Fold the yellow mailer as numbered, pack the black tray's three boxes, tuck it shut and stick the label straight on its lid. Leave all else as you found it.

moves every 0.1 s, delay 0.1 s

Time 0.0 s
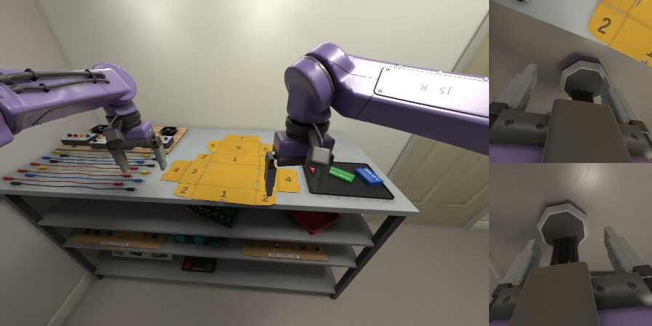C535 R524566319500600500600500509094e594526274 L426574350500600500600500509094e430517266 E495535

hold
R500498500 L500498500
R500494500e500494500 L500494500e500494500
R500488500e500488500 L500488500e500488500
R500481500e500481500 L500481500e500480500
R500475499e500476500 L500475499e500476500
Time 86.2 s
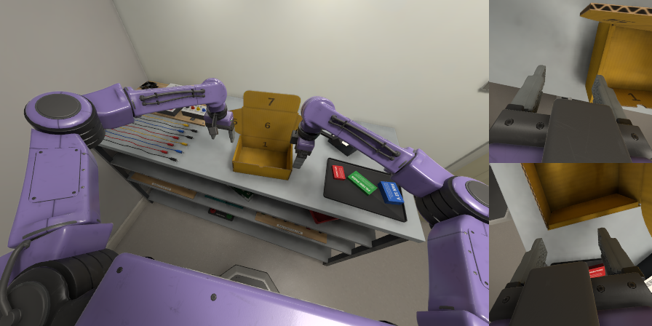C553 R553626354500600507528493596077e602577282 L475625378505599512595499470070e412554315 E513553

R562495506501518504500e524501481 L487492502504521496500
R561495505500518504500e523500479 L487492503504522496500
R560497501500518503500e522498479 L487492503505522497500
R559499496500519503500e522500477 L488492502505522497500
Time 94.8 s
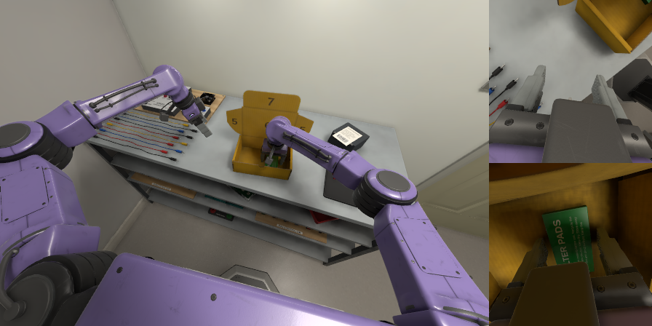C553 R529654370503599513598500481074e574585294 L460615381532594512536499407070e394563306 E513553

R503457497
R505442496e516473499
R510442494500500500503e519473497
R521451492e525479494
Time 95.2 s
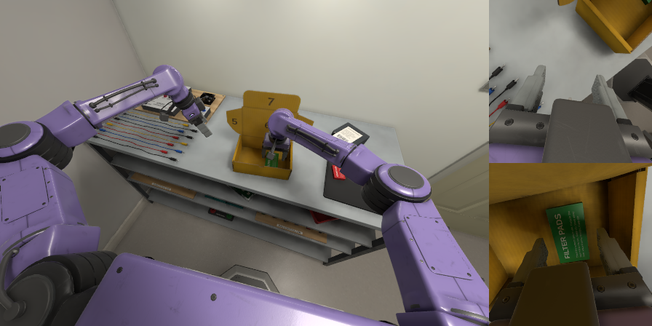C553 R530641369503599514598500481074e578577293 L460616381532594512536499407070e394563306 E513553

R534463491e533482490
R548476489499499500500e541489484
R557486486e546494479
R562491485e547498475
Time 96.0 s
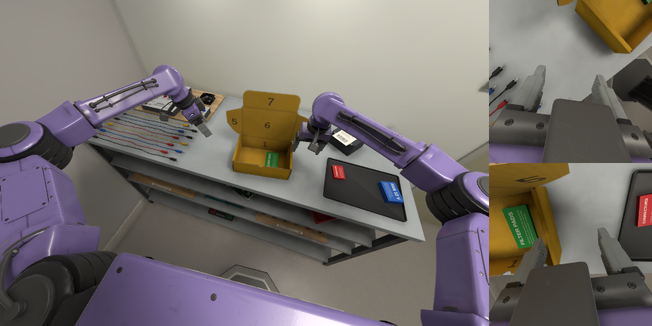C553 R566626360502599514599500484077e606573279 L460616381532594512536499407070e394563306 E513553

R563496481499499500500e533500467
R562497478e531501465
R560499475499498500500e529502464
R560500472e528502461
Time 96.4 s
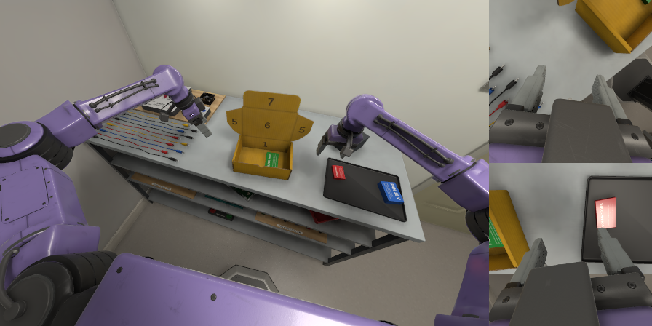C553 R584624354502599514599501485077e617573267 L460616381532594512536499407070e393563306 E513553

R559500471e525504460
R559500471500499499500
R559501471
R559501471500498500500
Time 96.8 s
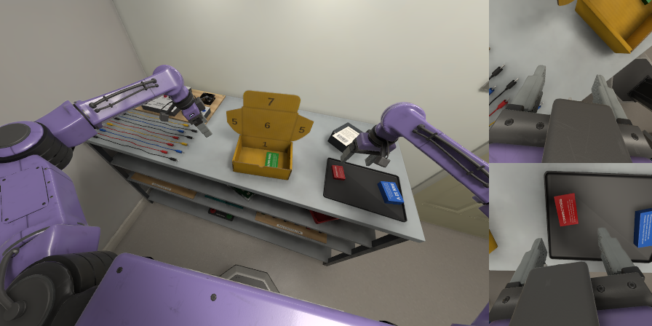C553 R604625345502599514599500486077e625574254 L460616381532594512536499407070e393563306 E513553

R559501470
R559502470
R559504471500499499500e509502468
R557511471e506506471
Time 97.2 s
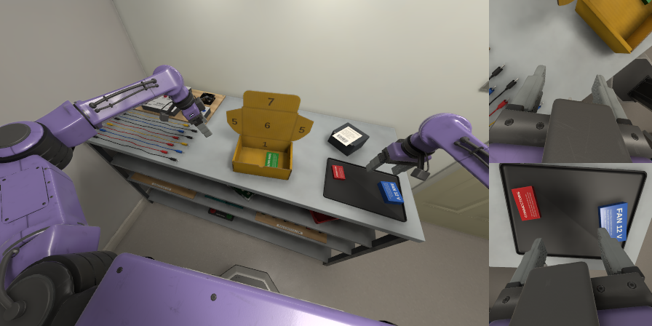C553 R624625335501599514599501488077e630573242 L460616381532594512536499407070e393563306 E513553

R552517473
R537515481
hold
hold
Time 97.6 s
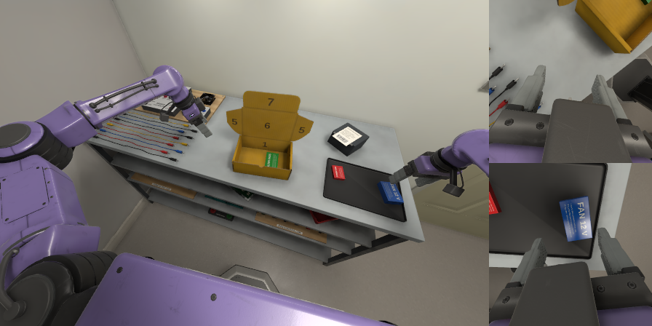C553 R640630327502599514599500489077e631575235 L460616381532594512536499407070e393563306 E513553

hold
hold
hold
hold
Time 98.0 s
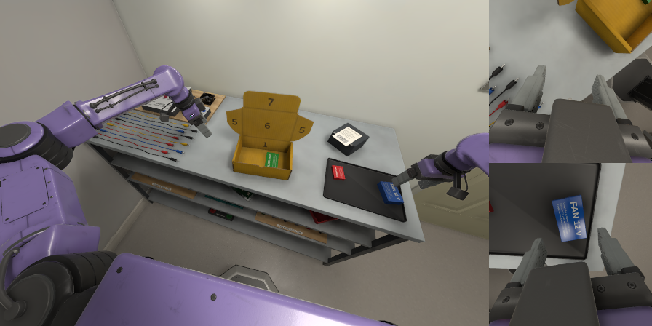C553 R641630326502599514599500489077e631575235 L460616381532594512536499407070e394563306 E513553

R500519502
R499537505
R499548506
R500546507
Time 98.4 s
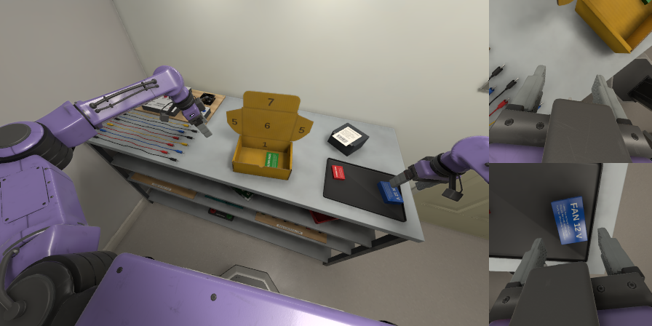C553 R640638327502599514599500489077e631577237 L460616381532594512536499407070e394563306 E513553

R501538505
R500529504500500500500
R500518501
hold
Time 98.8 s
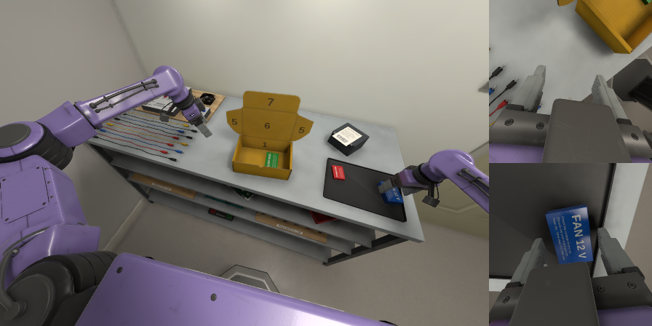C553 R640651329502599514599500489077e630580240 L460616381532594512536499407070e393563306 E513553

hold
hold
R500500500500500500497
R500500500500500500496
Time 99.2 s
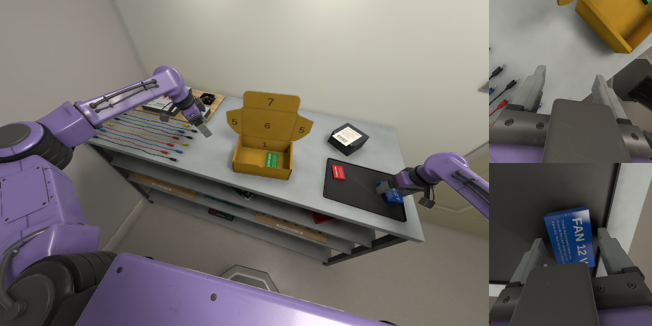C553 R641651329502599514599500489074e630580240 L460616381532594512536499407070e393563306 E513553

R500500500500500500497
hold
R500500500500500500497
hold
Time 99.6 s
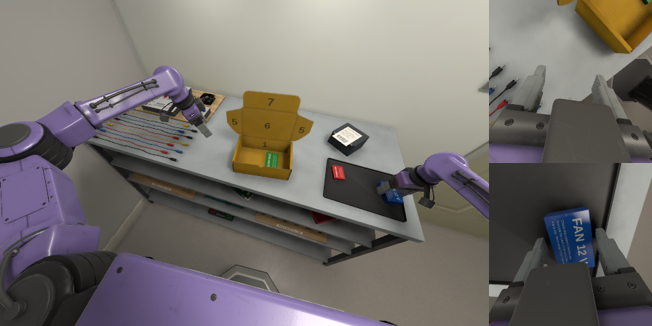C553 R641651329502599514599500489068e630580240 L460616381532594512536499407070e393563306 E513553

R500500500500500500497
hold
R500500500500500500497
hold
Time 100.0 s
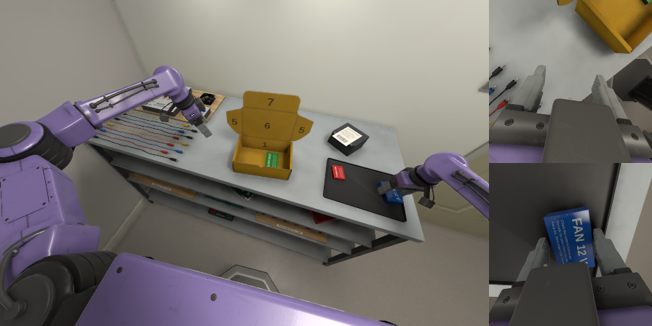C553 R641652329502599514599500489062e630580240 L460616381532594512536499407070e393563306 E513553

R500499500500500500497
hold
R500499500500500500497
R500500500
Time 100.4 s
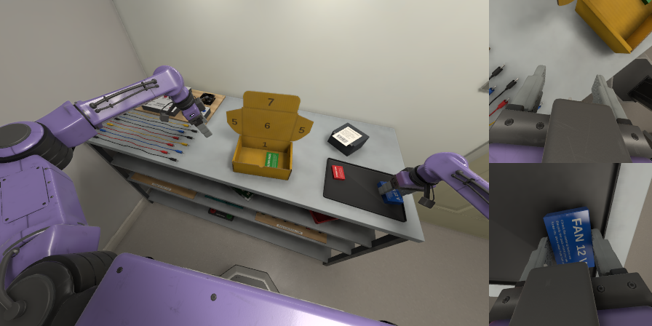C553 R641651329502599514599500489056e630580240 L460616381532594512536499407070e393563306 E513553

R500500500500500500497
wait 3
R499485500
R497470501
R492454504e501492497
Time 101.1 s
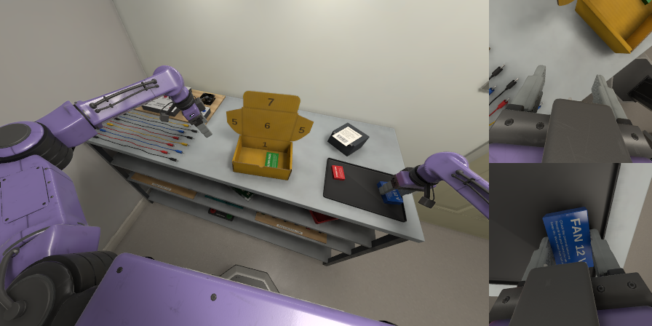C553 R640649329502599514599500489055e630579240 L460616381532594512536499407070e393563306 E513553

R485448506
R473453512500501500500
R461464517
R450478522500502500500
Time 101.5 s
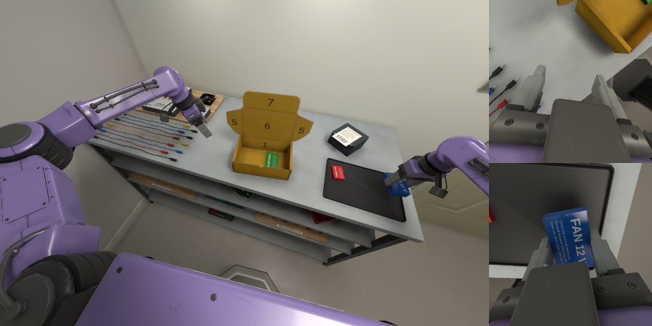C553 R635634332502599514599500488055e630576242 L460616381532594512536499407070e393563307 E513553

R442487525
R438492526500502500500e489500533
R436494527
R436495527500502500500
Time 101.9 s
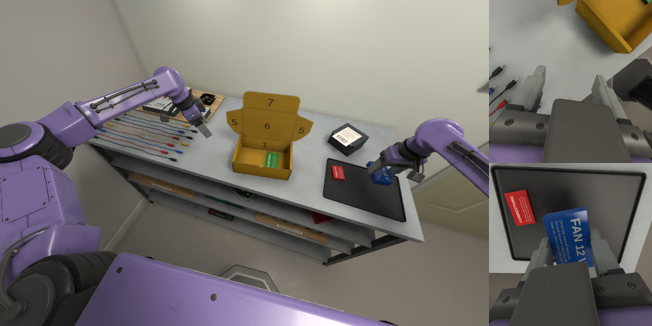C553 R616629340502599514599500486055e626575251 L460616381532594512536499407070e393563306 E513553

R436494527
R436494527500502501500e478496539
R437494526e475498539
R436496525500501500500e472498539
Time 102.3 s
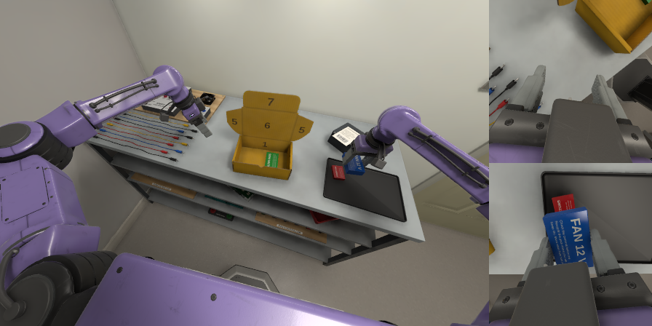C553 R594626349502599514599500484055e619573264 L460616381532594512536499407070e393563306 E513553

R436496523500501500500e470497537
R434498521e467497536
R433499519501501500500e465498534
R433501517e462499533
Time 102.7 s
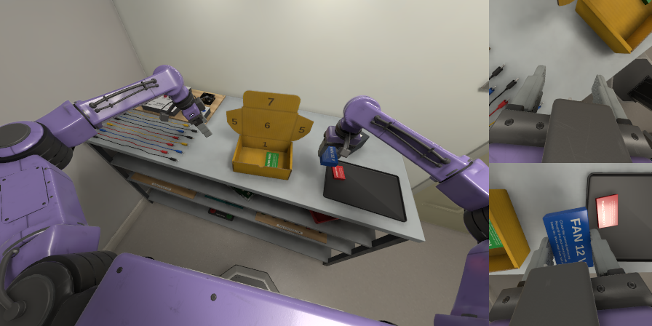C553 R572626357502599513598500483055e608572277 L460616381532594512536499407070e393563306 E513553

R433501516e460497530
R433501515e456498530
R432501515e452498528
R432502515e448499526
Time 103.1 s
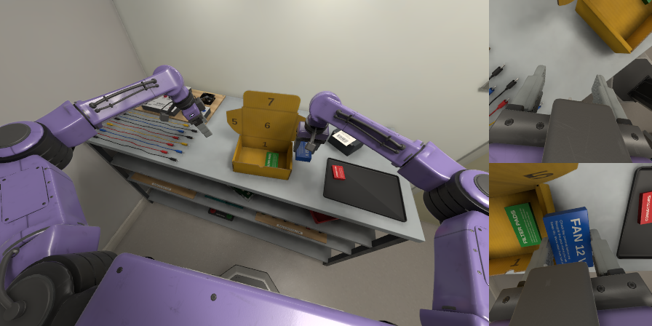C553 R550626363503599513598500482055e594572287 L460616381532594512536499407070e393563306 E513553

R432502516e444501523
R433501516500501501500e439502520
R434502515e435502516
R439506514e436503511
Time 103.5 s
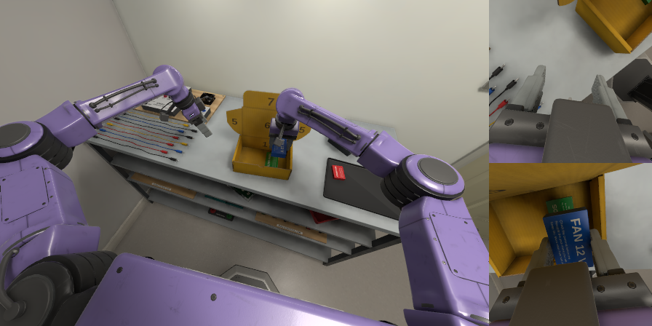C553 R524627369503599513598500481055e573572295 L460616381532594512536499407070e394563306 E513553

R446514512501500500500e439509505
R461526510502500500500
R476538507
R489546506503500501500
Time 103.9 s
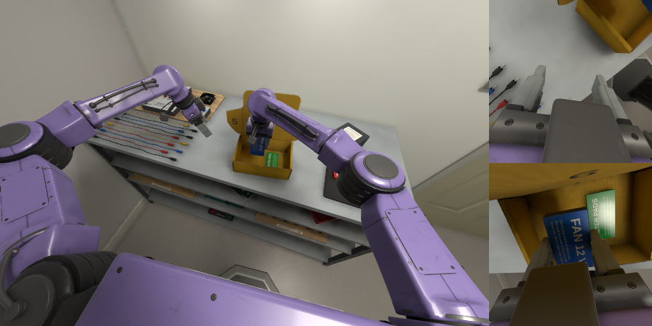C553 R510632372503599513598500481055e556576296 L461615381532594512536499407070e394563306 E513553

R496550504
R499544503
R500534501502499501500
R500520501
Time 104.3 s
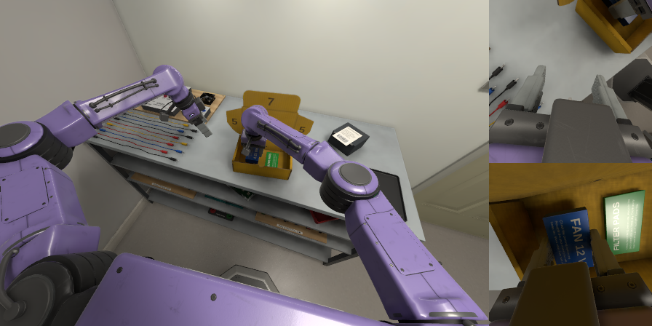C553 R508649374502599515598501481055e551582295 L460616381532594512536499407070e393563306 E513553

R501510500501500500519
hold
hold
hold
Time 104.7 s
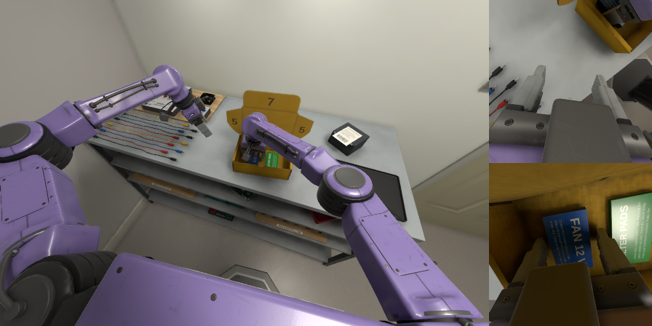C553 R508651374502599516598501481074e551583295 L460615381532594512536499407070e394563306 E513553

hold
hold
R501477498e512491501
R503455497e519482503
R508442495
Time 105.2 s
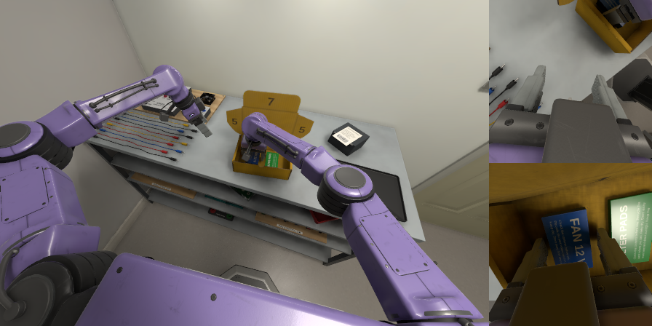C553 R508648373502599516598501481074e554581295 L460615381532594512536499407070e394563306 E513553

R516444493500500500497
R530457491500500500496
R544471489499500500497e552485496
R557484487e559493491
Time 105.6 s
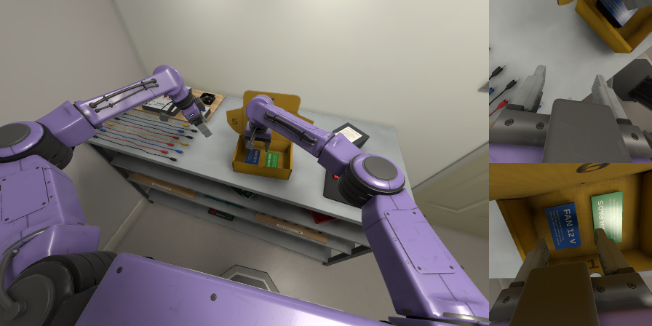C553 R516630371502599517598501481068e568573296 L460616381532594512536499407070e394563306 E513553

R564491485498499500497e561497486
R568494484e560499482
R568495484499499500497e557499478
R568496484e553499476
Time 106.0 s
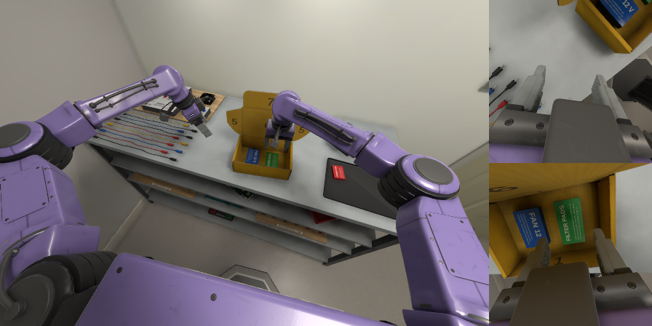C553 R538627366501599516598501482062e588572290 L460616381532594512536499407070e393563306 E513553

R568496484499500500497e548500475
R569496484498499499500e544500472
R569497484e540499471
R568497484e537501471
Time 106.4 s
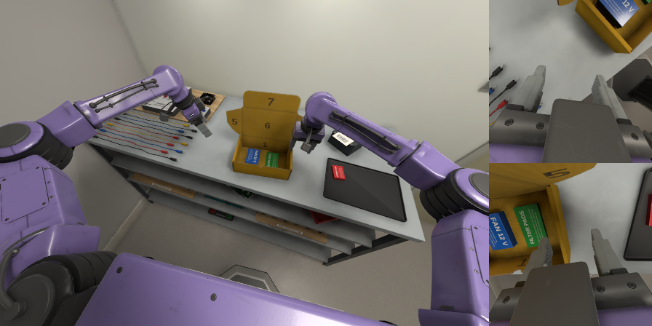C553 R558626361502599516599501483059e604572281 L460616381532594512536499407070e394563306 E513553

R567498484e534501469
R566502483499500500500e531504468
R565509481499499500500e529507467
R562518478e527509466
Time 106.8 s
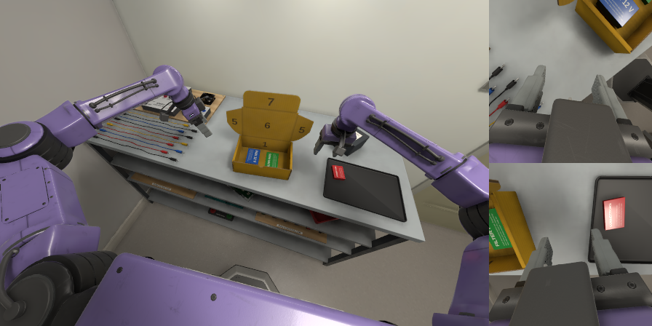C553 R583626355502599515599501484059e615573270 L460616381532594512536499407070e394563306 E513553

R556522477499500499500e523510468
R539518482
hold
hold
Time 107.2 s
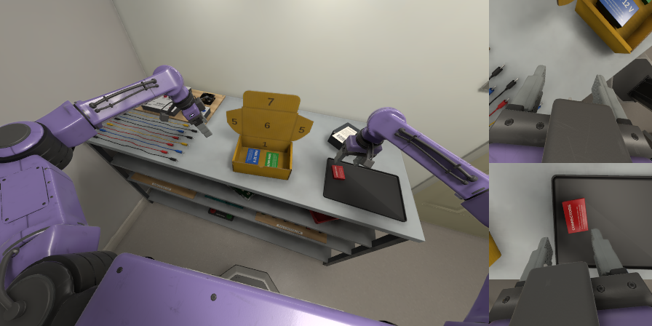C553 R598632349502599514599500484059e621576261 L460615381532594512536499407070e393563306 E513553

hold
hold
R500500500
R501510501
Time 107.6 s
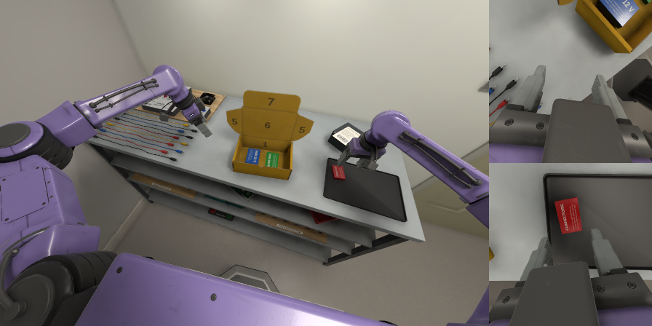C553 R598632349503599514599500484059e621576261 L460616381532594512536499407070e394563306 E513553

R501529503
R501543505
R501548506500501500500
R501542506e494518505
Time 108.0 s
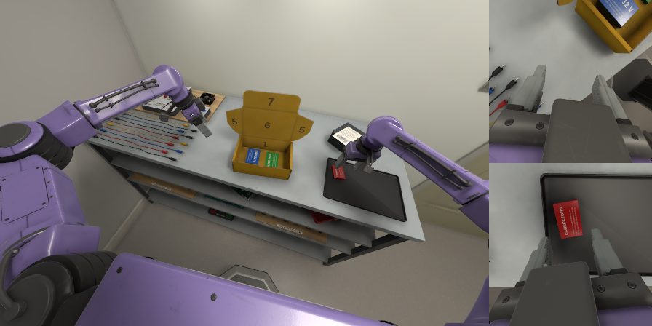C553 R598641350503599513599500484059e620579263 L460615381532594512536499407070e394563306 E513553

R501534504
R501523503
R500513501
hold
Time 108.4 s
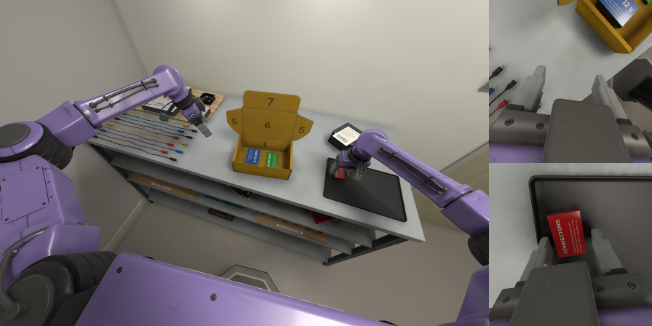C553 R598653352502599513599500483059e618584264 L460616381532594512536499407070e393563306 E513553

R500501500
hold
R500500500500500500497
R500500500500500500496
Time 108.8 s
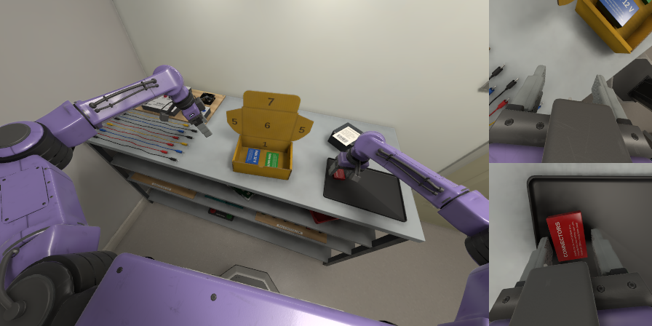C553 R599653352503599514599500483055e618584264 L460616381532594512536499407070e393563306 E513553

R500500500500500500497
hold
R500499500500500500497
hold
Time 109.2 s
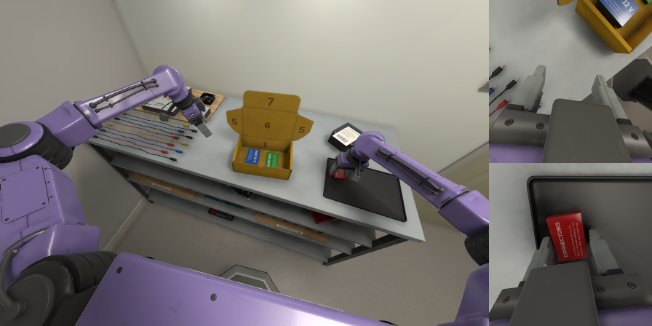C553 R599653352503599514599500483050e618584264 L460616381532594512536499407070e394563306 E513553

R500500500500500500497
hold
R500500500500500500497
hold
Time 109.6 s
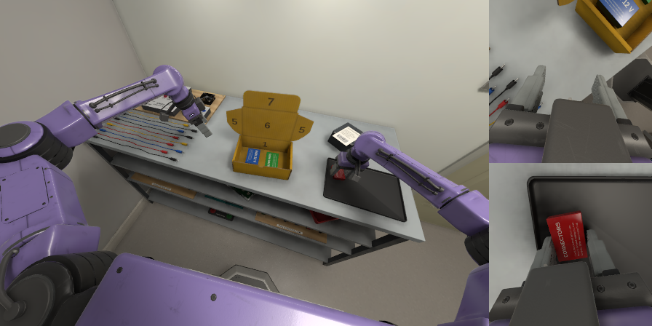C553 R599653352503599514599500483043e618584265 L460616381532594512536499407070e394563306 E513553

R500500499500500500497
hold
hold
R500500500
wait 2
R499485501
R498470501
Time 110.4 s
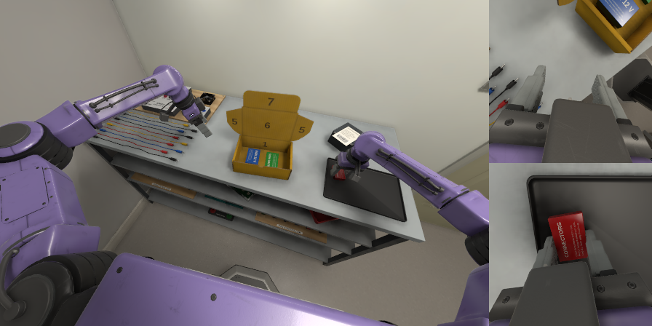C553 R598651352502599514599500483043e618583264 L460616381532594512536499407070e393563306 E513553

R493454502e502483501
R485447503e500483502
R472449504
R460457505
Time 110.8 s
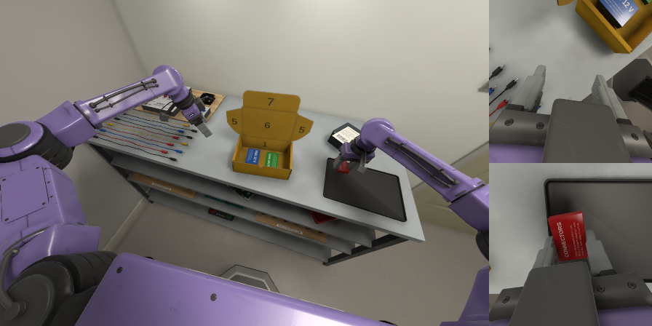C553 R594636353502599514599500483043e618578265 L460616381532594512536499407070e393563306 E513553

R448470506500501500500
R441480507e480491525
R436490510
R435496513500501500500
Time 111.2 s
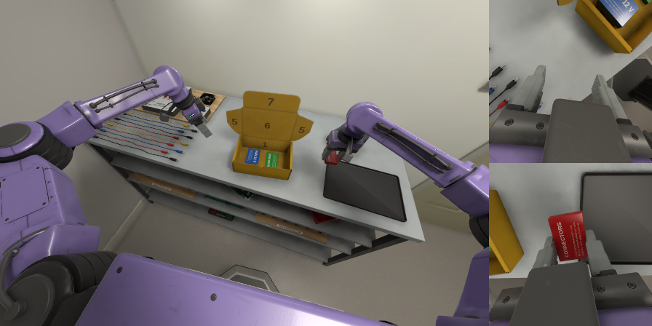C553 R576628355503599514598500482043e613573273 L460616381532594512536499407070e394563306 E513553

R434500515e464496534
R434501516e460499533
R433502516e456501531
R434503516e453501529
